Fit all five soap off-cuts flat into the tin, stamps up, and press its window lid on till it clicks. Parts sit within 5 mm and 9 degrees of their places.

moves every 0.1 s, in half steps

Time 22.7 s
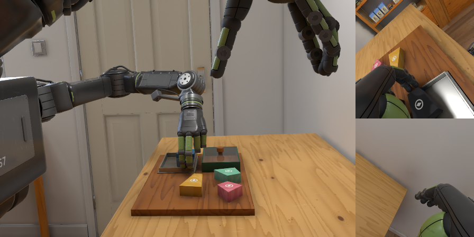C510 R525506354501600500599499488096t515488623i521606624m504606625r487607622l472604602e446502326 L502573484499600499509501600065t515494624i524414625m506414625r490459562l478461555e448523551

L498476499r500500502l501500502
L500464494500498500500r500500502
L507454475500486500500r500500502
L518452451500472500500r500500502l500500502
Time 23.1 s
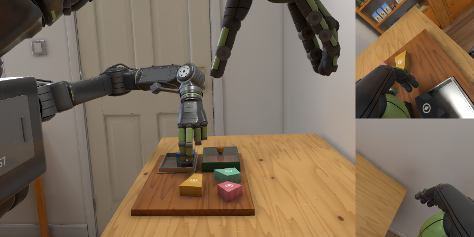C510 R525506355501600500599499488096t515488623i521606624m504606625r487607622l472604602e446502326 L503567482499600499505501600064t515493624i524414625m506414625r490459564l479461557e448522550

L530468423500460500500r500500502e533468470
L540486401500450500500
L543494391501446498500l500500501
L541498389501446498500
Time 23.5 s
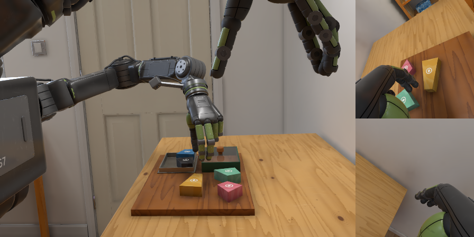C510 R525506354501600500599499488096t515488623i521606624m504606625r487607622l472604602e446502326 L511563462499600500471500596064t515493624i524414625m506414625r490459566l478461559e457515542

L541498389499446498500e554454424
L541498395499448498500e551450414
L535498410499454498500e541456418
L529500427499464498500
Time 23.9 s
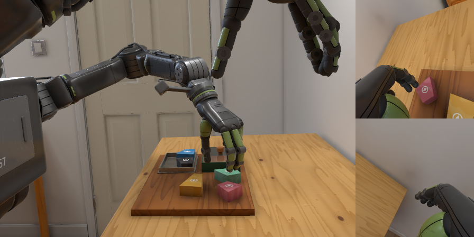C510 R525506354501600500599499488096t515488623i521606624m504606625r487607622l472604602e446502326 L519563442499600500441499580064t515493624i524414625m506414625r490459566l478461559e468505525

L519502453498478499500
L509506475500488500500
L503504490
hold
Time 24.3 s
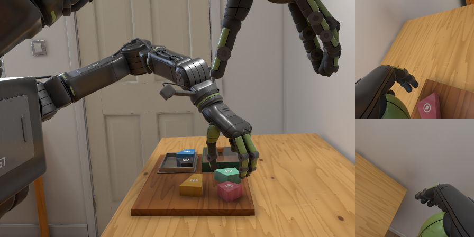C510 R525506354501600500599499488096t515488623i521606624m504606625r487607622l472604602e446502326 L523564433499600500429500571064t515493624i524414625m506414625r490459566l478461559e471503517

hold
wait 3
L499500504
hold
L497498503
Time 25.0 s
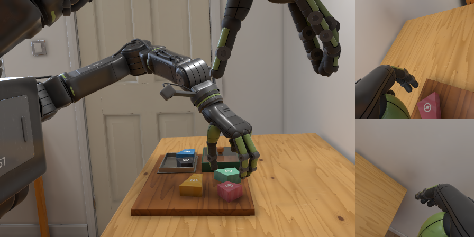C510 R525506354501600500599499488096t515488623i521606624m504606625r487607622l472604602e446502326 L523564433499600500429500571064t515493624i524414625m506414625r490459566l478461559e471503517

hold
hold
L498508501i500501500
L498520501t500495500i500503500m500502500r500500499
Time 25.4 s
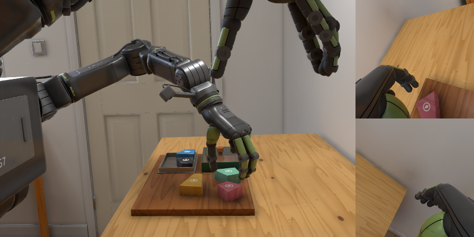C510 R525506354501600500599499488096t515488623i521606624m504606625r487607622l472604602e446502326 L523565433500600500429500571064t515493624i524414625m506414625r490459566l478461559e471503518

L497528503t500496500i500504500m500503500r500501500
L497528503500502500500t500496500i500502500
L498524501t500501500m500501500r500500501
L498522501t500499500m500501500e504504495
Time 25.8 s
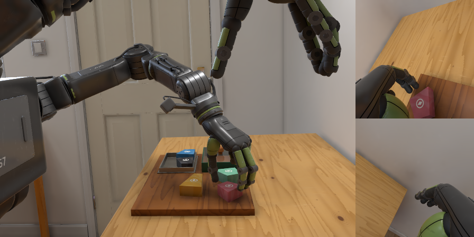C510 R525506354501600500599499488096t515488623i521606624m504606625r487607622l472604602e446502326 L523572434499600500430499571058t515490624i524417625m506416625r490460566l478461559e472506518

L498514499
L498508499t500499500
Li500501500
hold
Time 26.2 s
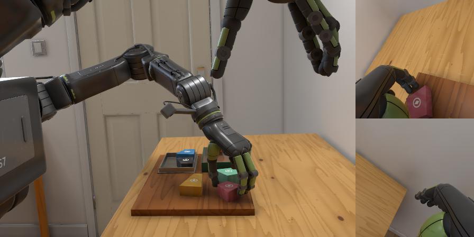C510 R525506354501600500599499488096t515488623i521606624m504606625r487607622l472604602e446502326 L523574433499600500430500571057t515489624i524417625m506417625r490460567l478461559e472507517

hold
Lt500489500i500512500m500512500
L498498501i500512500
Lt500489500m500511500
Lt500498500i499500500m500499500r500500499
Lt500492499i499501500m500500499r500500497l501499498
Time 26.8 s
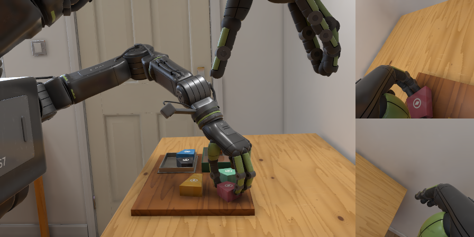C510 R525506354501600500599499488096t515488623i521606624m504606625r487607622l472604602e446502326 L523574433499600500430500571042t515482625i524426626m506426626r490460566l478461559e472507517

Lt501487497i499503499m500503498
L498490501t501489498i500505499r500500497l501499497
L498474501500498500500t501487497i500509498m500508498r500500497
L496454507500488500500t501488498r500500497l500500498
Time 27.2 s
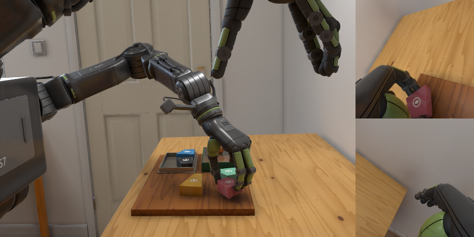C510 R525506354501600500599499488096t515488623i521606624m504606625r487607622l472604602e446502326 L523570434499600500429499570039t515480624i524426625m507425625r490460562l479460556e472506517

L490436520500474500500r500500497l500500498
L479440544500454500500i499508499r500500497l500500498
L467464574500434500500e459452534
L460486593500422500500r500499497l500499498e456460538
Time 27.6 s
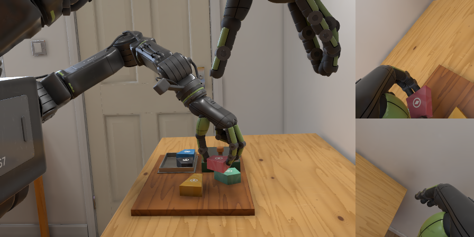C510 R525506354501600500599499488096t515488623i521606624m504606625r487607622l472604602e446502326 L518561445499600500407499538039t515481624i524426625m507426625r490460559l479460554e465497523

L458494598500418500500e461472535
L460498601500416500500e467482530
L460498599500416500500r500499498l500499498e471484523
L458500598501418502500e474486520
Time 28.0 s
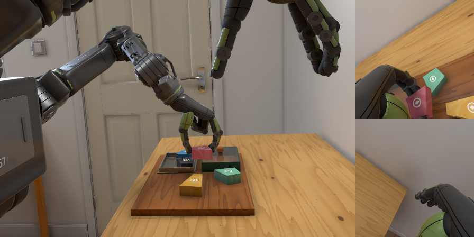C510 R525506354501600500599499488096t515488623i521606624m504606625r487607622l472604602e446502326 L509560467500600499403500477039t515481624i524426625m507426625r490459557l478459552e457492530

L456500600501418502500
L456498600502418501500r499499499e484514527
L458500600501416502500
L458502600501416502500
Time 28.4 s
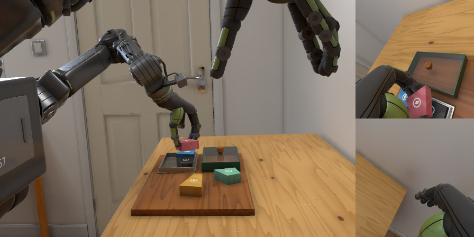C510 R525506354501600500599499488096t515488623i521606624m504606625r487607622l472604602e446502326 L500560488500600499434499425039t515481624i524426625m507426625r490458556l478458551e452494537

L458500600501416502500
L458502590501426502500
L464508577501438502500e481514524
L475516551501454502500e490510514
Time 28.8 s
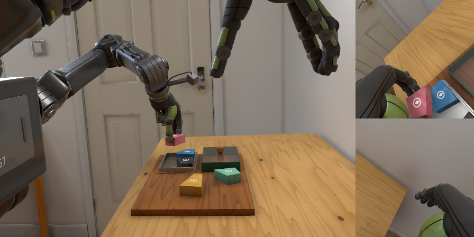C510 R525506354501600500599499488096t515488623i521606624m504606625r487607622l472604602e446502326 L493562506500600499480499402039t515481624i524426625m507426625r490458556l478458551e447497543

L489524524501472502500e504506501
L496522505501486502500e511508497
Le510504494
hold
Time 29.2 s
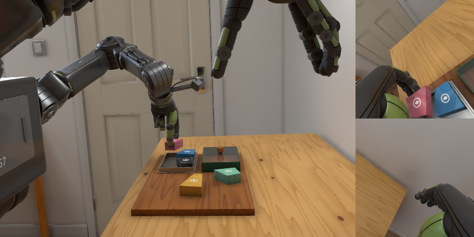C510 R525506354501600500599499488096t515488623i521606624m504606625r487607622l472604602e446502326 L492565508499600500489500401039t515481624i524426625m507426625r490458556l478458551e448499543

hold
hold
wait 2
L499498498
hold
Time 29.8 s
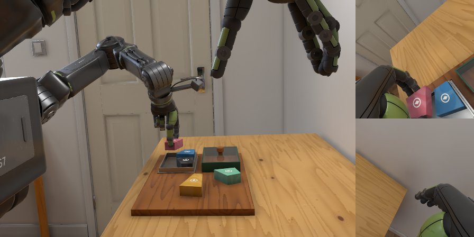C510 R525506354501600500599499488096t515488623i521606624m504606625r487607622l472604602e446502326 L492565508499600500489500401039t515481624i524426625m507426625r490458556l478458551e448499543

hold
hold
L498500499501500498500
L500504500
L500508500499502498500
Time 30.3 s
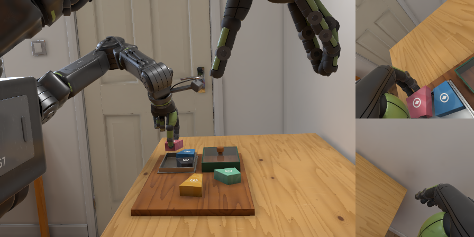C510 R525506354501600500599499488096t515488623i521606624m504606625r487607622l472604602e446502326 L492566508500600500489500401039t515481624i524426625m507426625r490458556l478458551e448499543

L498508499
L496508501500500500500
L498510501
L498510499
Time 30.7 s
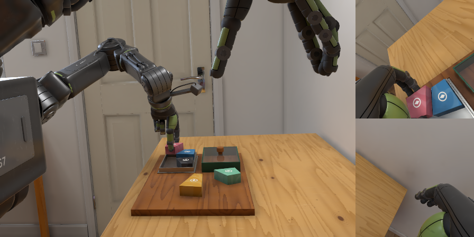C510 R525506354501600500599499488096t515488623i521606624m504606625r487607622l472604602e446502326 L492569508500600500488500401039t515481624i524426625m507426625r490458556l478458551e449500543

L498508499
L498508499
L498508499
L498508499
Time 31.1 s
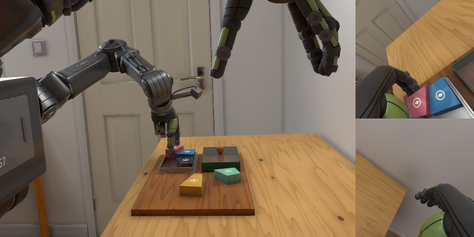C510 R525506354501600500599499488096t515488623i521606624m504606625r487607622l472604602e446502326 L492571508500600500488500401039t515481624i524426625m507426625r490458556l478458551e449501543

L498508499
L498508499
L500508500
L499508502
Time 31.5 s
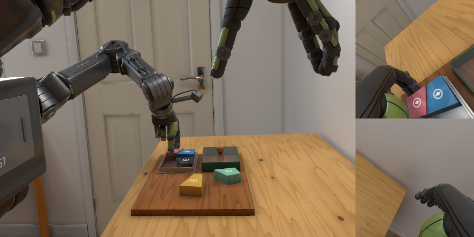C510 R525506354501600500599499488096t515488623i521606624m504606625r487607622l472604602e446502326 L492573508500600500488500401039t515481624i524426625m507426625r490458556l478458551e450502543

L498504501
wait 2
Lt501490498i500505499m499504499
Lt500497500i500501500m500501500
Lt500501500i500499500m500499500
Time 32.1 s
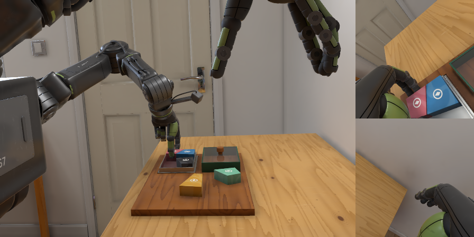C510 R525506354501600500599499488096t515488623i521606624m504606625r487607622l472604602e446502326 L492574508500600500488500401041t515482624i524426625m507426625r490458556l478458551e450502543

Lt500503500i500497500m500496500
Lt500505500i500494500m500494500r500500501
Lt500511500i500488500m500489500r500502503l500500503
Lt500509500i500491500m500492500r500502506l500501504
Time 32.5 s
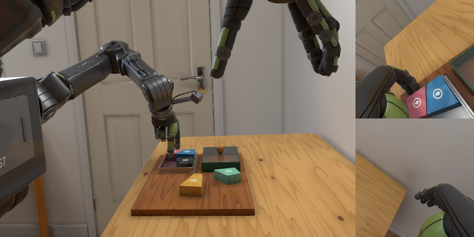C510 R525506354501600500599499488096t515488623i521606624m504606625r487607622l472604602e446502326 L492574508500600500488500401052t515487625i524420625m507420625r490458557l478458551e450502543

Lt500505500r500501504l501503504
Lr500500503l501502505
Lr500500502l500500503
Ll500500503
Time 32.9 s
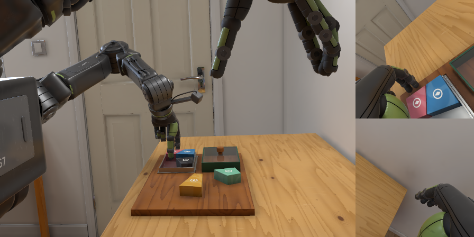C510 R525506354501600500599499488096t515488623i521606624m504606625r487607622l472604602e446502326 L492574508500600500488500401062t515492625i524414625m507415625r490459562l478461557e450502543

L498494499r500500502
L498490499r500500502l501501502
L498478499r500500502
L501466496r500500502
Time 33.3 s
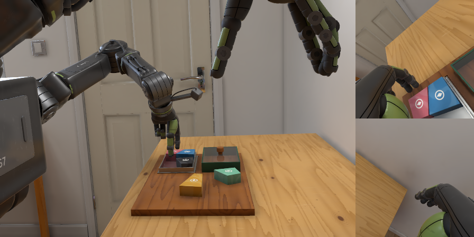C510 R525506354501600500599499488096t515488623i521606624m504606625r487607622l472604602e446502326 L492571508500600500488500401062t515492625i524414625m507415625r490460564l478461560e450501543

L509454482500496500500r500500502e505472481
L522450465500492500500e524464459
L540464438500490500500e547466434
L552486417500488500500e566476410
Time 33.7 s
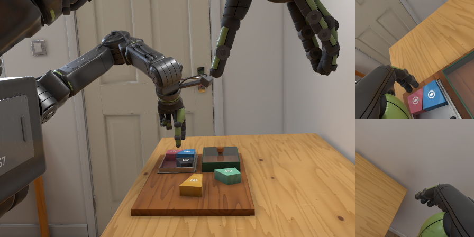C510 R525506354501600500599499488096t515488623i521606624m504606625r487607622l472604602e446502326 L499563498500600499494499400062t515492625i524414625m507415625r490460566l479461560e454495535

L559496408500488500500
L559498408500486500500
L556498410500486500500
L556498410500488500500
